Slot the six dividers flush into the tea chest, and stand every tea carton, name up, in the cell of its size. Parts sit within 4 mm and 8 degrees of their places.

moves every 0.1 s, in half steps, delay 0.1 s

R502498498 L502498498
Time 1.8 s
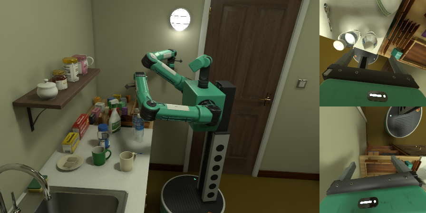C524 R534645754500600500515500401110e487592674 L473666623501600500484500599110e494632535

B496503500
B486510500
B473519500
B462526500
B457530500
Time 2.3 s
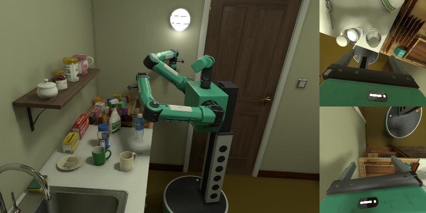C524 R544645749501600500515499401110e498592669 L483666618501600500484501599110e505632530

R508496496 B458530501
B465525501
B476516500
hold
hold
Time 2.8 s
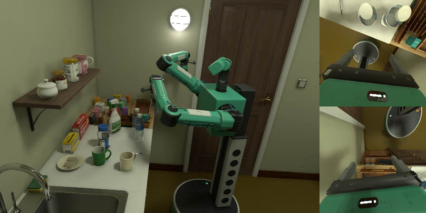C524 R562644739500600500515500401110e515592660 L501666608500600500484500599110e522633522

hold
hold
hold
hold
hold
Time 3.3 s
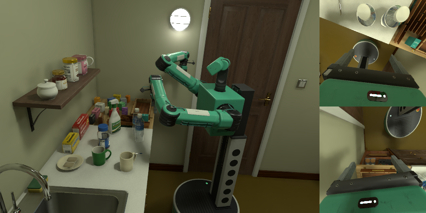C524 R562645740500600500515500401110e515592661 L500666609501600500484500599110e522632522

hold
hold
hold
L506502494
L515520483e507492478
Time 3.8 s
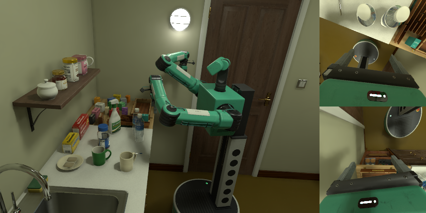C524 R561645740500600500515500401110e515592661 L500666609501600500484500599110e522633522

L525542469e514492457
L536562454
L543576446
L547584444
L547584444
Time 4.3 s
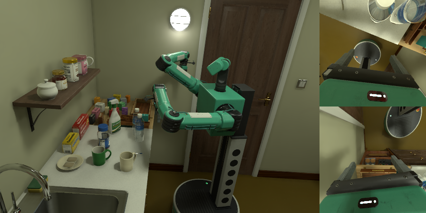C524 R561645740500600500515500401110e515592661 L509683598500600500484500599110e526638508

L547582444
L547582444
L547582444
L545582442
L545582442
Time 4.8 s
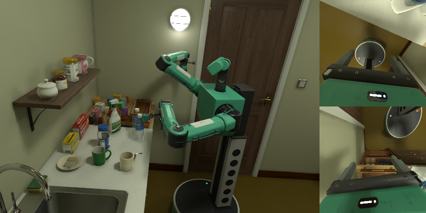C524 R561645740500600500515500401110e515592661 L521706584501600500484500599110e534651492

L547584444
L547584444e548558450
L547582444
L545582444
L545582444
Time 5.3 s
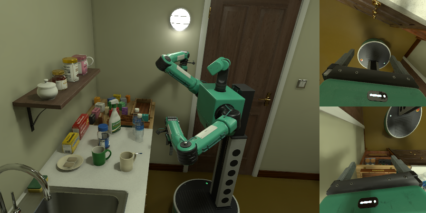C524 R561645740500600500515500401110e515592661 L532728569501600500484500599110e548665478

L545582444
L547582444
L545582446
L545582446
L545584444
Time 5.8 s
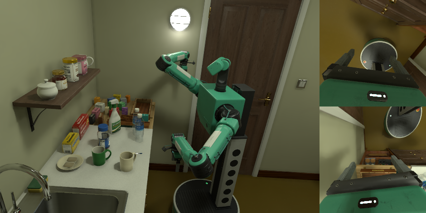C524 R561645740500600500515500401110e515592661 L544750554501600500484500599110e565674466

L547584444
L547582444
L545582444e553510478
L545582446
L545582446
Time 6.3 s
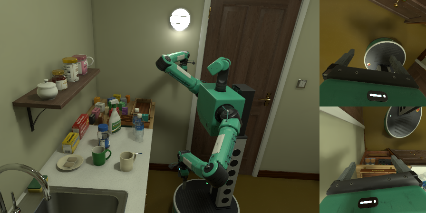C524 R561645740500600500515500401110e515592661 L556773540501600500484500599110e580678460

L545580446
L542576448
L538568456
L530554463
L517528481
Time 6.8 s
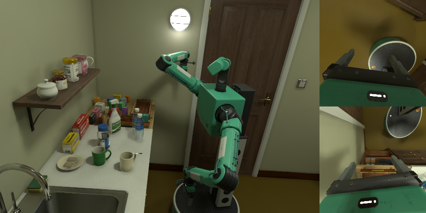C524 R561645740500600500515500401110e515592661 L566792527501600500484500599110e591682457

L508508494
L502498500
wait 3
R504500502 L502498502
hold
R504498502
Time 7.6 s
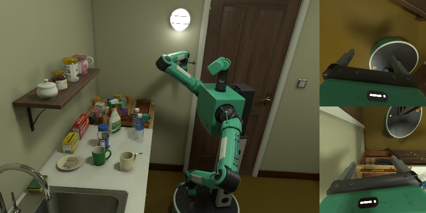C524 R561645740500600500515500401110e515592661 L566793526501600500484500599110e591682457

hold
hold
hold
R502496502 L502494502
R502484502e498488498 L502482502e494484502
R504468500e498470498 L500466500e494466502
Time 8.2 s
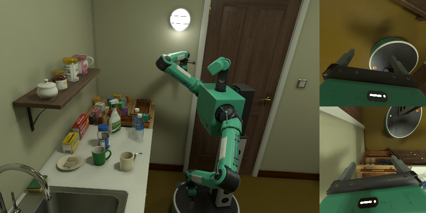C524 R561644740500600500515500401110e515591661 L567792526501600500484500599110e591680457

R504454500e498458498 L500454500e496454500
R504446502e500456496 L502446500e500452498
R502448502e500458496 L502446500e500454498
R502456500e500460496 L502454500e500458500
R502460500e498462498 L500458500e498460502
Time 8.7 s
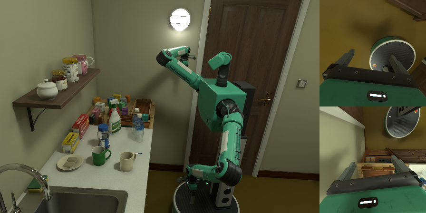C524 R562631740500600500515500401110e515579661 L567780526501600500484500599110e591668456

R502460502e498462498 L500458502e498460502
R502460502e498462498 L502458502e498460502
R502460502e498462498 L502460502e496462502
R504468500e496464498 L502468500e496466504
R504484500e496478500 Le494478504
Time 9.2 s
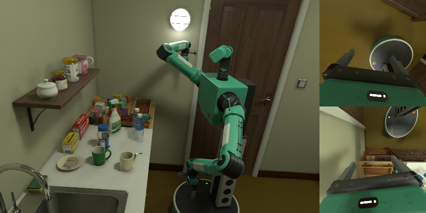C524 R561621740500600500515500401110e515568661 L566769526501600500484500599110e591658457

L502496500
hold
hold
hold
hold
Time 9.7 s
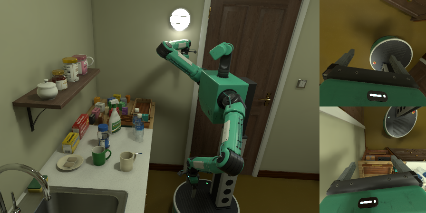C524 R561620740500600500515500401110e515567661 L566768526501600500484500599110e591657457

R502498502 B500500504
B499499512
B498499522
B498498533
B497498543
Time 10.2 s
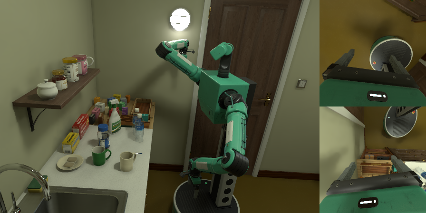C524 R554620737500600500521500402110e512567655 L572768524501600500478500598110e601657456

L502498500 B496497552
B496497559
B496496566
B495496572
B495495577
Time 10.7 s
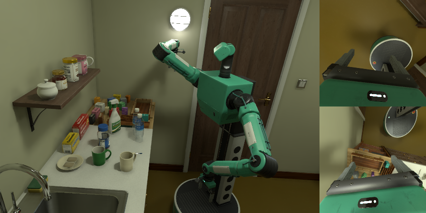C524 R530620720500600500543500410110e507567631 L595768516501600500457500590110e638657456

B495495580
B494495582
B494496583
B495496582
B495495580
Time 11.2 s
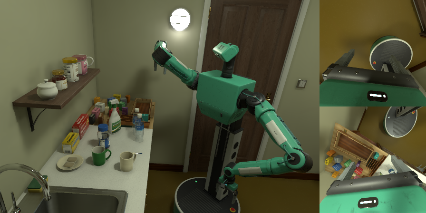C524 R505620690500600500567500426110e509567598 L627768515501600501432500573110e685657470

B495495576
B495496571
B496497565
B496497557
B497497549
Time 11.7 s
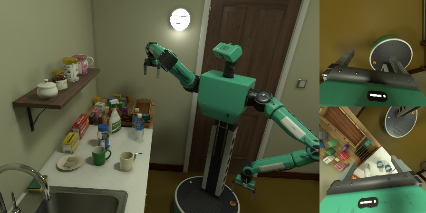C524 R491620660500600500584500445110e518567572 L653768521500600501416500554110e720657492

B497498540
B498498530
B498499520
B499499510
hold
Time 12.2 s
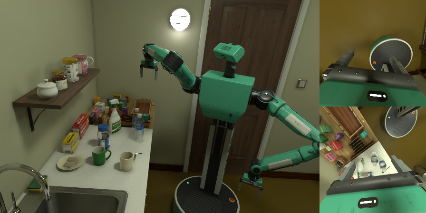C524 R487620648500600500589500454110e523567563 L662768525500600501411500545110e733657503

hold
hold
hold
hold
R487524511500486500460
R471550519500470500460
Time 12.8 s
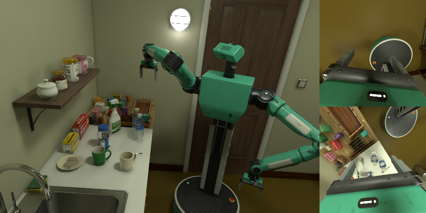C524 R487620648500600500589500455108e522567564 L662768525500600501411500545110e732657503

R459572526500454500460
R453580530500442500460e464484536
R455578530500436500460
R459574528500436502477
R461570526500436502500
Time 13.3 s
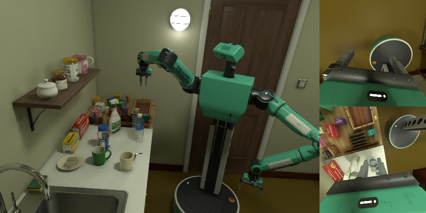C524 R476639654501600500600499501015e512564574 L662768525500600501411500545110e732657503

R461566524500436502500
R461564522500436502500e466486552
R463564524500436502500e465486554
R465564524500436502500e463492556
R465564524500436500500e461498556
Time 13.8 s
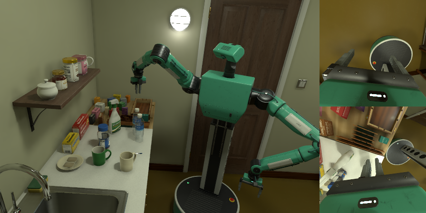C524 R465657660500600500583500556015e501561588 L662768525500600501411500545110e732657503

R463564522500436500500
R461566524500436502500
R461570524500436502500
R461576524500436502500
R463578522500442502500
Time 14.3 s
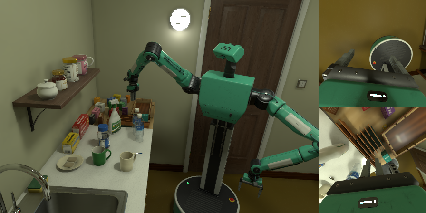C524 R455676666501600500537500593015e489564606 L662768525500600501411500545110e733657503

R469572521500452502500
R481558515500466502500
R492540508500478502500
R498518502500488500500
R502504500500496500500
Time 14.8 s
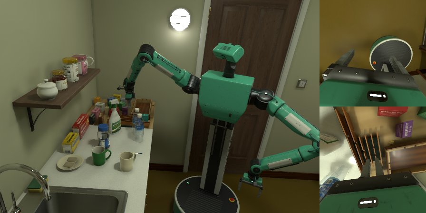C524 R449692670500600500503500600015e482569617 L662768525500600501411500545110e733657503

hold
hold
hold
hold
R502496500
hold
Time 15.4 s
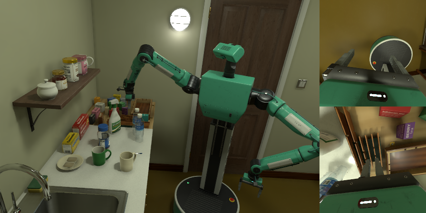C524 R449692670500600500503500600015e482569617 L662768525500600501411500545110e733657503

hold
hold
Re498506490
Re493520470
Re490534453
R502498502e490542447
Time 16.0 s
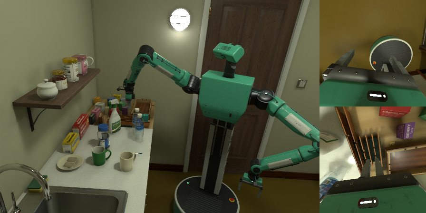C524 R449691670500600500503500600015e481572612 L662768525500600501411500545110e732657503

Re490546447
Re492548450
R504500502e494538464
Re497520482
R502498502
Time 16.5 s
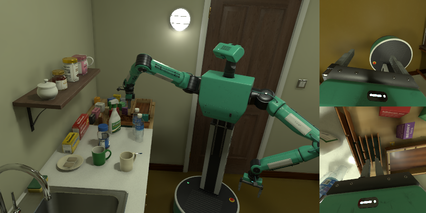C524 R449692670500600500503500600015e479582602 L662768525500600501411500546110e732657503

hold
hold
hold
R503510486
R505522472
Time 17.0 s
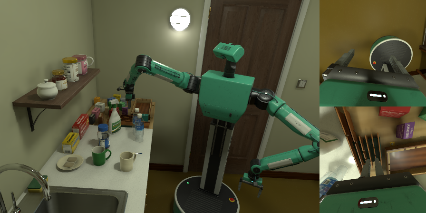C524 R449692669500600500503500600015e479582602 L662768525500600501411500545110e732657503

R506538458
R508548454
R506552466
R505548482
R502536496
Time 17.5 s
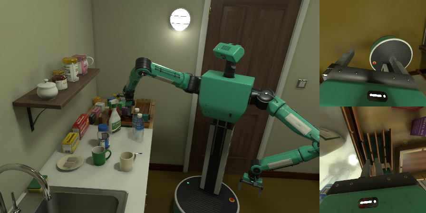C524 R450705659500600500503500600015e479587599 L662768525500600501411500546110e732657503

R502524500
R502512502
hold
hold
hold
R502508502
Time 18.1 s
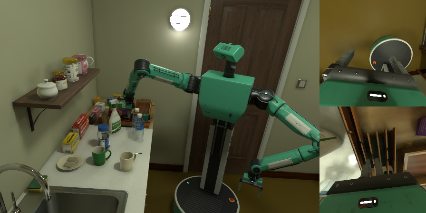C524 R450708659500600500503500600015e477589600 L662768525500600501411500545110e732657503

R500520502
R500532502
R500536500
R502528502
R504516502
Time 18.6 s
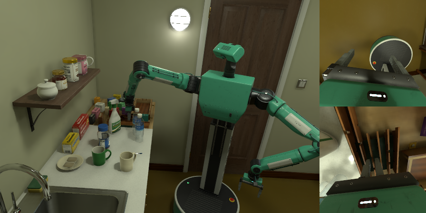C524 R449715659500600500503500600015e475593602 L662768525500600501411500545110e732657503

hold
R502500500
hold
R502498500500500500485
R502498502
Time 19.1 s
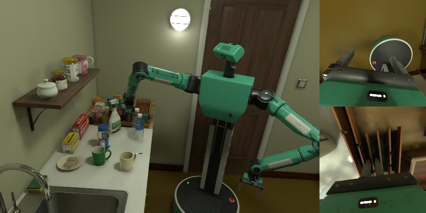C524 R449717659500600500503500600009e475593603 L662768525500600501411500545110e732657503

hold
hold
R502484500
R502460500
R502432500
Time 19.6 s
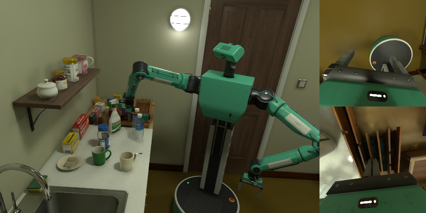C524 R449713659500600500503500600003e476591601 L662768525501600501411500545110e732657503

R502408500
R507408518
R518428553
R524456583
R527478599
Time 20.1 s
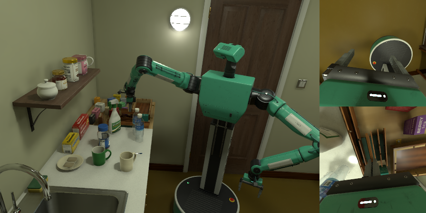C524 R452694668500600500503500600003e480582602 L662768525500600501411500546110e732657503

R529492603
R531496604
R533496604502500500500
R533498604
R531498604
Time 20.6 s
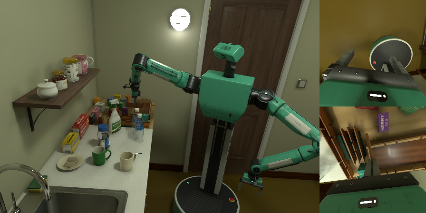C524 R460693695500600500503500600003e473584622 L662768525500600501411500545110e732657503

R531498604
R531498604
R531500602
R533502602
R533506602
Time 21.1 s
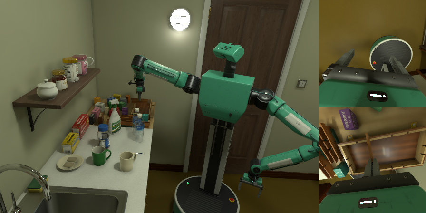C524 R468693722501600500503500600003e470592643 L662768525500600501411500545110e732657503

R528518589
R521532567
R514538541
R507534518
R504522504
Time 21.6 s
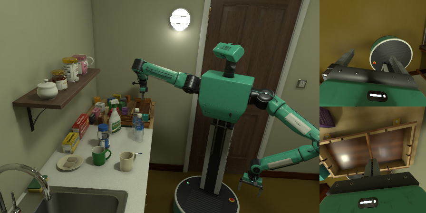C524 R473701738501600500503500600003e469601657 L662768525500600501411500545110e732657503

R502510498
R502500500500500502500
hold
hold
R504502500
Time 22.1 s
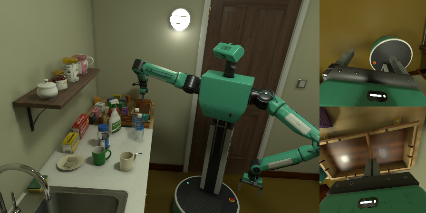C524 R472703738500600500503500600003e469601658 L662768525500600501411500545110e732657503

R504508500
R504514500
R502520500
R502526500
R504532502
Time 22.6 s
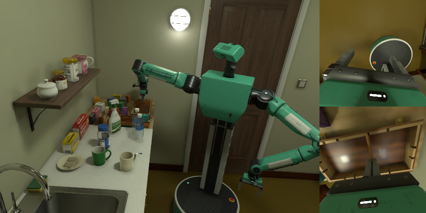C524 R473707737500600500503500600003e470602660 L662768525500600501411500545110e732657503

R504536502
R502536500
R502528500
R502518500
hold
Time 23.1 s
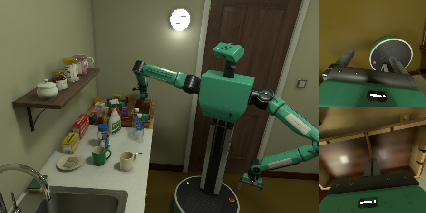C524 R473716737500600500503500600003e470605663 L662768525500600501411500545110e732657503

hold
hold
hold
R504500500500500500511
hold
R502498502
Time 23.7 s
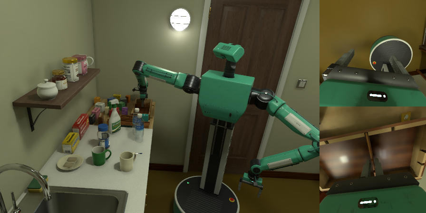C524 R473716737500600500503500600014e470606663 L662768525500600501411500545110e732657503

hold
R502494502
R502472500
R502446496
R495428480
R488426459
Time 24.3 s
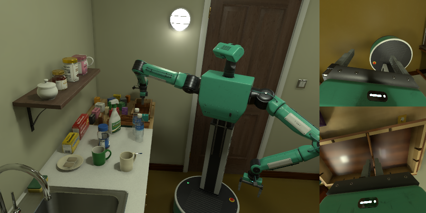C524 R472707736500600500503500600014e469601658 L662768525500600501411500545110e732657503

R477446431
R472472411
R467490398
R467496398
R467498396
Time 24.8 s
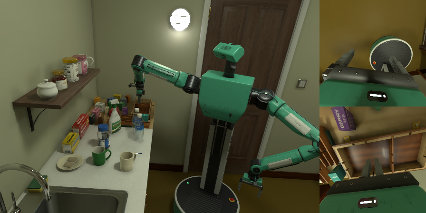C524 R464699713500600501503499600014e470589639 L662768525501600501411500546110e732657503

R467498396e510478418
R467498398e512482420
R467500398
R467502398
R469508402
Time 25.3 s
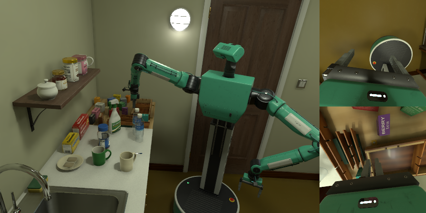C524 R455700685500600501503499600014e474584619 L662768525500600501411500545110e732657503

R474520417
R481532437498500500500
R490534467
R496530492
R502516502
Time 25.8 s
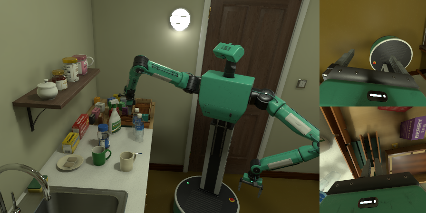C524 R450707672500600501503499600014e474586612 L662768525500600501411500546110e732657503

R502504500
R502498500
hold
R502500502
R502508502
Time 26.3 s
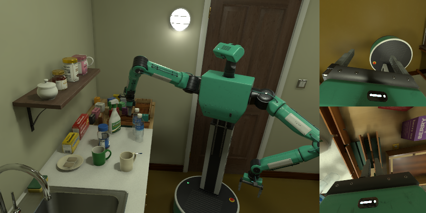C524 R450708672500600500503500600014e474587613 L662768525500600501411500545110e732657503

R502520502
R502532502
R502536502
R502528500
R504516500500500500486
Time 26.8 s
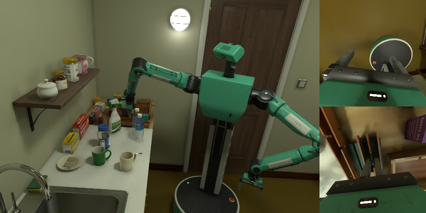C524 R450716672500600500503500600014e472591616 L662768525500600501411500545110e732657503

hold
R502500500
hold
R502496502
R502472502
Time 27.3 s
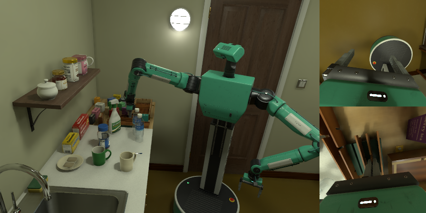C524 R450717672500600500503500600003e472591616 L662768525500600501411500545110e732657503

R502444500
R502416500
R504404502500506500500
R508422508500528500500
R513454517500548500500
